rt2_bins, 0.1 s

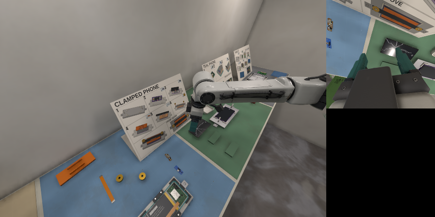R 682 -246 107, 0 0 -100, 51 -86 0, 75. Base. Head -44 40. Camera 504 136 538, 55 -53 -65, -69 -72 0

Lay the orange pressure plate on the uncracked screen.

0 133 148 128 127 128 110 51 128 128 128 128 128
